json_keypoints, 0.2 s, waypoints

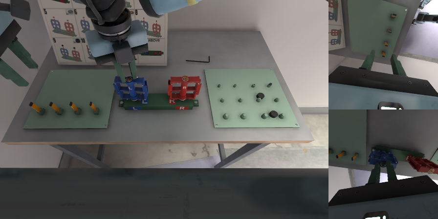R 469 94 133, -2 0 -100, 39 -92 0, 19. L 448 324 165, 0 1 -100, -100 0 0, 45. Base. Head 0 60. Camera 190 0 441, 50 0 -87, 0 -100 0
{"right": {"points": [471.3, 94.5, 252.5, 461.7, 112.0, 132.6, 476.9, 76.6, 132.5]}, "left": {"points": [448.2, 322.3, 285.3, 415.5, 323.8, 165.4, 480.3, 324.0, 165.2]}, "base": [0.0, 0.0, 0.000], "head": [0.001, 1.049]}

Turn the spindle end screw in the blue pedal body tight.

{"right": {"points": [471.4, 94.5, 252.6, 461.5, 111.9, 132.7, 477.1, 76.6, 132.5]}, "head": [0.003, 1.048]}
